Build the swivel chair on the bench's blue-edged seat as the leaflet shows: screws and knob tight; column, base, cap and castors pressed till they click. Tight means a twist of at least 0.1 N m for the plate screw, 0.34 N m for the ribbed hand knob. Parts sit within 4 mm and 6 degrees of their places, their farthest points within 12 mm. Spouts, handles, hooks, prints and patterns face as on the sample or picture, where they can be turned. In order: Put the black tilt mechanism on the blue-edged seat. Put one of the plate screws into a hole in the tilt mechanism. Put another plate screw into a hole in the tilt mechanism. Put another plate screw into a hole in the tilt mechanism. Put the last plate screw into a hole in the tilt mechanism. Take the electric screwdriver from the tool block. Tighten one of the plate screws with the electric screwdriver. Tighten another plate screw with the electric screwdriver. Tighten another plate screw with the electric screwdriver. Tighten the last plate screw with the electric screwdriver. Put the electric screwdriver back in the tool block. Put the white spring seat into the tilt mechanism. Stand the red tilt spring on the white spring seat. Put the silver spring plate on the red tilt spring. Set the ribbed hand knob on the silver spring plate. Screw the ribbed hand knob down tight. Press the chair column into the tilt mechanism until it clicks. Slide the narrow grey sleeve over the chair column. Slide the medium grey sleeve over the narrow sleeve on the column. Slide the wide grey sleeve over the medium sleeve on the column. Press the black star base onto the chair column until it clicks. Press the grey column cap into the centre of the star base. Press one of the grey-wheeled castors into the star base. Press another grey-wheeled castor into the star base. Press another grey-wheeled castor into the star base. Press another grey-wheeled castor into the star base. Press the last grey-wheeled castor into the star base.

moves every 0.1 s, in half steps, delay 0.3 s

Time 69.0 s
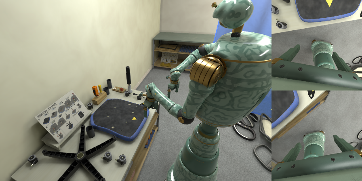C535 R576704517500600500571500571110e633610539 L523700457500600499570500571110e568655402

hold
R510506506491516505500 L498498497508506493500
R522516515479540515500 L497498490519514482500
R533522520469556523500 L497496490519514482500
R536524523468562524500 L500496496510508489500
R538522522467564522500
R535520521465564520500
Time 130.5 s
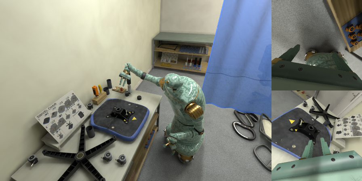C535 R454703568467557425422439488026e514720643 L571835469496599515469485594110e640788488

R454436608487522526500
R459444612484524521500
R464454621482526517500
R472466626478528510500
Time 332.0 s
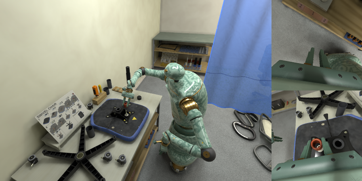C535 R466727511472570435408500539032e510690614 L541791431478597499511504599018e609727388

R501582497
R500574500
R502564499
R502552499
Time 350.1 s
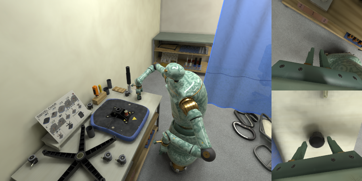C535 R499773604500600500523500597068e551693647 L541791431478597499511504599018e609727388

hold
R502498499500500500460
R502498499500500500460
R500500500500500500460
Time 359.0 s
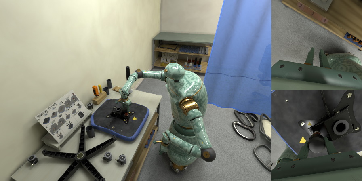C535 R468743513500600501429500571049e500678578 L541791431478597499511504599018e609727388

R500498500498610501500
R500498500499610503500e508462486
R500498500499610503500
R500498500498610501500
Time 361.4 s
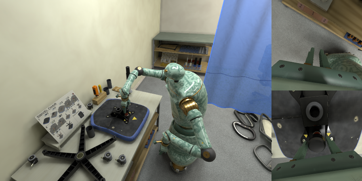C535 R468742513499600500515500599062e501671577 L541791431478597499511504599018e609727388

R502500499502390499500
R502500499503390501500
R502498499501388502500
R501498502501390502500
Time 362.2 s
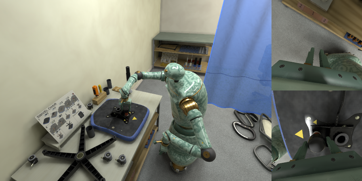C535 R468742513499600500400499509062e499685579 L541791431478597499511504599018e609727388

R502500499501390502500
R502498499501390502500
R501498502501390502500
R501500502501390502500
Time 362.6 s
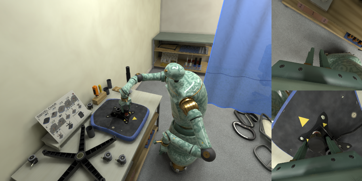C535 R468743513500600500426500433062e499691579 L541791431478597499511504599018e609727388

R502500499501390502500
R502500499500390500500
R502498499500390500500
R500498500501390502500
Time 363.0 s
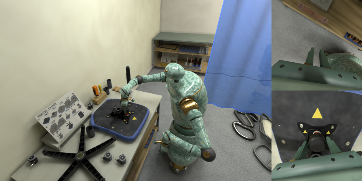C535 R468742514499600500498500400062e500697578 L541791431478597499511504599018e609727388

R501500502501390502500
R501500502501398502479
R500500500500432500500
R500498500501470502500
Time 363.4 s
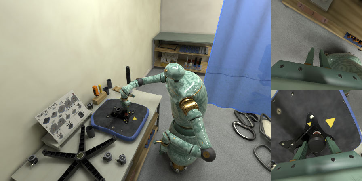C535 R468742513499600500571500430062e500703576 L541791431478597499511504599018e609727388

R500498500501492502500
hold
hold
hold
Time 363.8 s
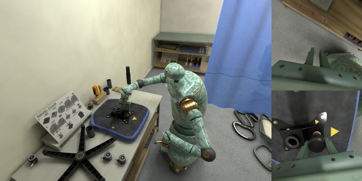C535 R468743513499600500597500474050e501707575 L541791431478597499511504599018e609727388

hold
R500498500500546500500
R500498500500592500500
R500498500500612500500
R500498500500612500500
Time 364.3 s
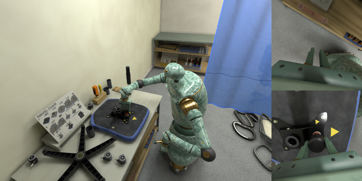C535 R468743513500600500596500471050e501707575 L541791431478597499511504599018e609727388

R500498500499612498500
R498498501499614498500
R498498501499614498500
R498498501497612499500
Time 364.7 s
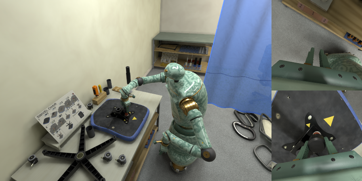C535 R468743513499600500546501411049e500701577 L541791431478597499511504599018e609727388

R498498501497612499500
R498498501497614499500
R498498501497612499500
R498498501496612500500
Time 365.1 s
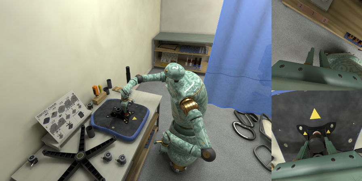C535 R468743513499600501465501406049e499694578 L541791431478597499511504599018e609727388

R498498501496614500500
R498498501496614500500
R498498501497612502500
R500498500497612502500
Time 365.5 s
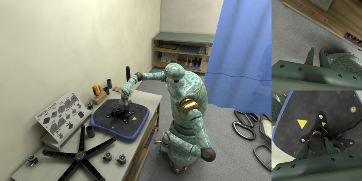C535 R468743513500600501408500462049e499688578 L541791431478597499511504599018e609727388

R501498502497612502500
R501498502497614502500
R501498502497612502500
R500498500497614502500
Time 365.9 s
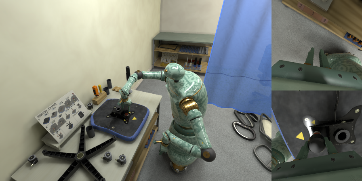C535 R468743513500600501410500543049e499682578 L541791431478597499511504599018e609727388

R500498500497612502500
R500498500498612501500
R500498500498612501500
R502498499498614501500
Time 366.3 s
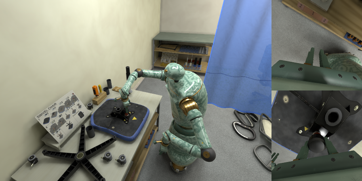C535 R468743513500600501471499596049e500676577 L541791431478597499511504599018e609727388

R502498499498612501500e511458487
R502498499498612501500
R502498499498612501500
R502498499498604501500
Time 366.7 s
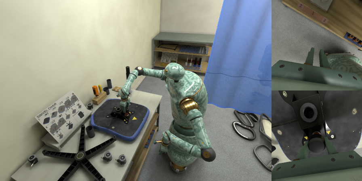C535 R468743514500600501551499586049e501669575 L541791431478597499511504599018e609727388

R501498497499566503500
R501498497499524503500
hold
hold
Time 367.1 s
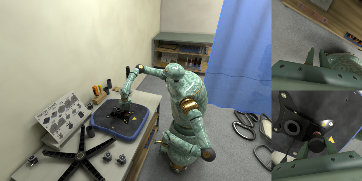C535 R468743514500600500596500527049e503662571 L541791431478597499511504599018e609727388

R499498498499496503512
R499498498499492503500
R500498500499490503500
R501500502500484500500
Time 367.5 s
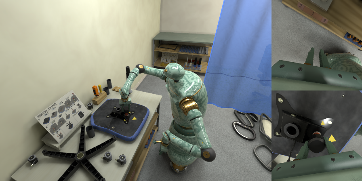C535 R468743514500600500597500522049e504661571 L541791431478597499511504599018e609727388

R503500501500450500500
R502498499501412502500
R500498500501392502500
R501500502501390502500
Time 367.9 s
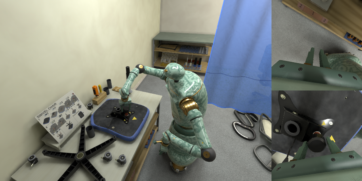C535 R468743513500600500594500534061e503661571 L541791431478597499511504599018e609727388

R501500502500390500500
R500498500500390500500
R500500500501390502500e494526506
R501500502501390502500
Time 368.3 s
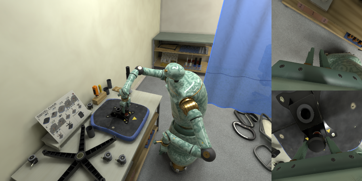C535 R468743513499600500544501590061e501668575 L541791431478597499511504599018e609727388

R501498502501390502500
R501500502503390501500
R502500499503388501500
R502500499501390502500
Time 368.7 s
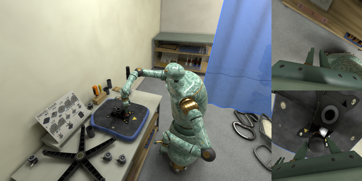C535 R468743513499600499465500594061e500674577 L541791431478597499511504599018e609727388

R500500500500390500500
R501498502500390500500
R500498500501390502500
R503500501501390502500
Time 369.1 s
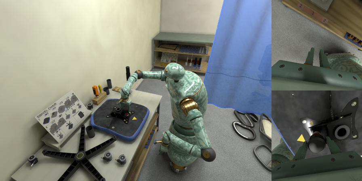C535 R468743513499600500408499538061e499681579 L541791431478597499511504599018e609727388

R503500501501390502500
R500500500501390502500
R500498500501390502500
R500500500501390502500
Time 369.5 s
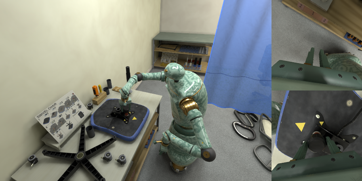C535 R468743513500600500409500459061e499688579 L541791431478597499511504599018e609727388

R503500501501392502500
R503500501501390502500
R500498500501388502500
R500500500502388499500
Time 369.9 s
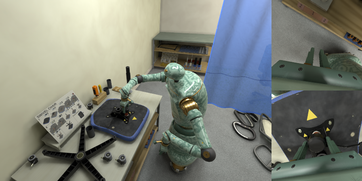C535 R467743513499600500467500405061e499694579 L541791431478597499511504599018e609727388

R502500499502390499500
R503498501501390502500
R501498502501390502500
R500500500500396500479
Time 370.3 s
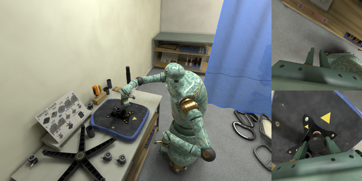C535 R468743513500600500547500412061e500700577 L541791431478597499511504599018e609727388

R502500499500432500500
R503500501500470500500
hold
hold
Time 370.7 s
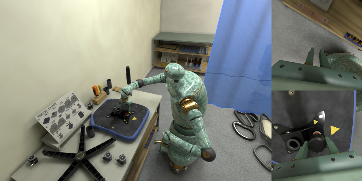C535 R468743513500600500595500468050e501705575 L541791431478597499511504599018e609727388

hold
hold
R501500502500546500500
R501500502500592500500
R501500502500612500500
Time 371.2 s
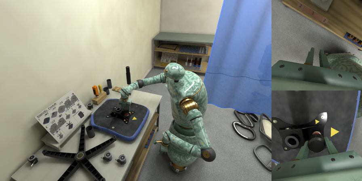C535 R468743513500600500597500475050e501706575 L541791431478597499511504599018e609727388

R501500502500614500500
R501498502500616500500
R501498502500614500500
R501498502500614500500
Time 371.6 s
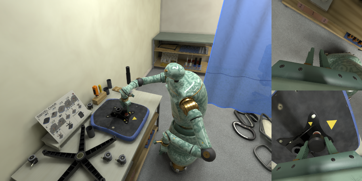C535 R468743513500600500564500423050e500702577 L541791431478597499511504599018e609727388

R501498502497614499500
R500498500497612499500
R500498500497612499500
R500498500497612499500
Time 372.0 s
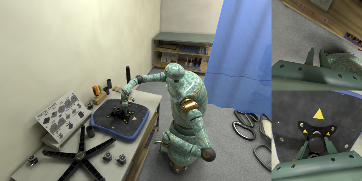C535 R468743513499600500485500401050e499696578 L541791431478597499511504599018e609727388

R500498500497614499500
R500498500497614499500
R500498500496612500500
R500498500497612502500
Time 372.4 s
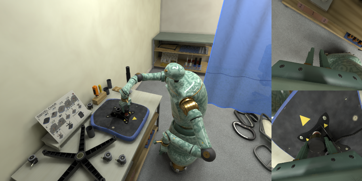C535 R468743513500600501417500444050e499689578 L541791431478597499511504599018e609727388

R500498500497612502500
R500498500497612502500
R500498500497612502500
R500498500497612502500
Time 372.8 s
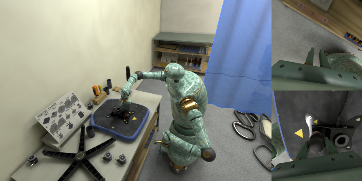C535 R468743513500600501403500524050e499683578 L541791431478597499511504599018e609727388

R500498500497612502500
R500498500497612502500
R500498500498612504500
R500498500498612504500
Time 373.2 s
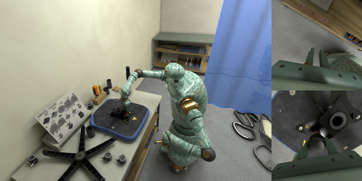C535 R468743513501600501451499587050e500677577 L541791431478597499511504599018e609727388

R500498500498612504500
R500498500498612504500
R500498500499612503500
R500498500499612503500e511462484
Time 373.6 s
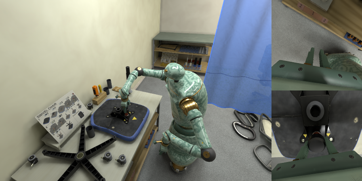C535 R468743513501600501531499595050e501671575 L541791431478597499511504599018e609727388

R500498500499604503500
R500498500499566503500
R500498500499524503500
hold
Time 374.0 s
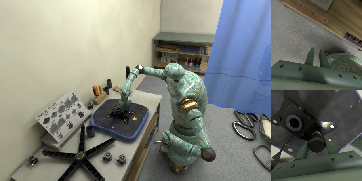C535 R468743513501600500591499541050e502664572 L541791431478597499511504599018e609727388

R500498500499500503500
R500498500499500503512
R500498500499496503500
R500498500499494503500
R500498500499492503500
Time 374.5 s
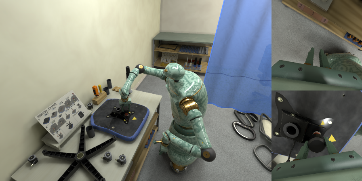C535 R468743514500600500597499523050e503662571 L541791431478597499511504599018e609727388

R500500500500484500500
R502500499500450500500
R502500499501412502500
R501500502501394502500
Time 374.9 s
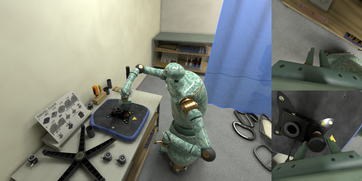C535 R468743513499600500597501526062e503662572 L541791431478597499511504599018e609727388

R501498502501392502500
R500498500501390502500e493528511
R500500500503388501500
R501500502503390501500
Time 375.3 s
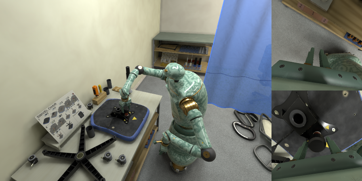C535 R468743513499600500569501573062e502667574 L541791431478597499511504599018e609727388

R503500501500390500500
R503498501500390500500
R500500500501390502500
R500500500501392502500
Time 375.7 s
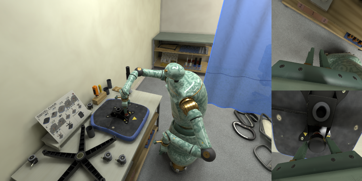C535 R467743513499600500494500600062e500673577 L541791431478597499511504599018e609727388

R501500502503392501500
R501498502503390501500
R502500499501388502500
R502500499500390500500e499524503
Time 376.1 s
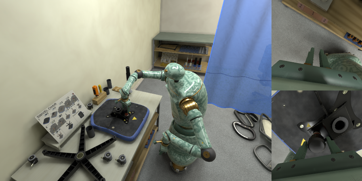C535 R467743513499600500424500564062e499681579 L541791431478597499511504599018e609727388

R501500502501390502500
R501498502501390502500
R500498500501390502500
R500500500501390502500
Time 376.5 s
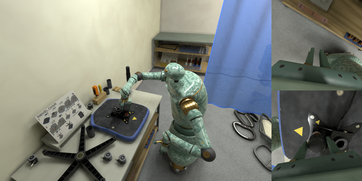C535 R468743513500600500401500488062e499687579 L541791431478597499511504599018e609727388

R502500499501390502500
R503500501503390501500
R501498502503390501500
R500498500500390500500
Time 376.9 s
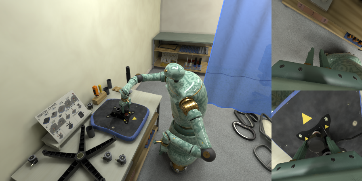C535 R467743513499600500440499420062e499693579 L541791431478597499511504599018e609727388

R502500499500390500500
R502500499501390502500
R500500500501390502500
R501500502500388500500
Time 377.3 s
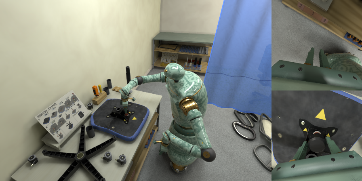C535 R467743513500600500518500402062e500698578 L541791431478597499511504599018e609727388

R501500502500396500479
R502498499501432502500
R502498499501470502500
R500498500501492502500
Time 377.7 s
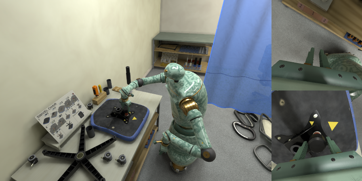C535 R467743513500600500584500445062e501704576 L541791431478597499511504599018e609727388

hold
hold
hold
hold
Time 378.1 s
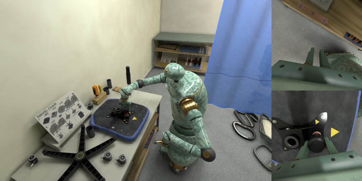C535 R468743513500600499597500475051e501707575 L541791431478597499511504599018e609727388

R500498500501546502500
R500498500501592502500
R500498500500610500500
R500498500500612500500
R500498500500612500500
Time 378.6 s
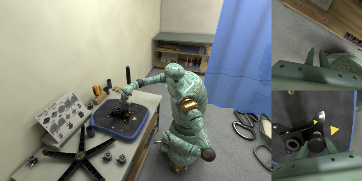C535 R468743513500600499589500454051e501706576 L541791431478597499511504599018e609727388

R500498500500612500500
R500498500499612498500
R500498500499612498500
R500498500497612499500
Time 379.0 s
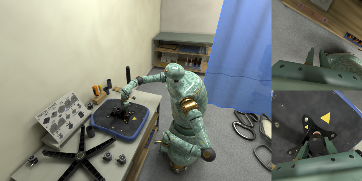C535 R468743513499600500527500404051e500699578 L541791431478597499511504599018e609727388

R500498500497612499500
R500498500497614499500
R500498500497612499500
R500498500496612500500
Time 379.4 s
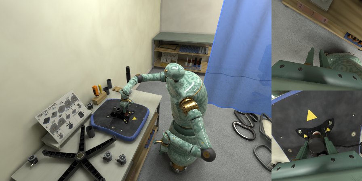C535 R468744513499600501447500415051e499693579 L541791431478597499511504599018e609727388

R500498500496612500500
R500498500496612500500
R500498500496612500500
R500498500497614502500
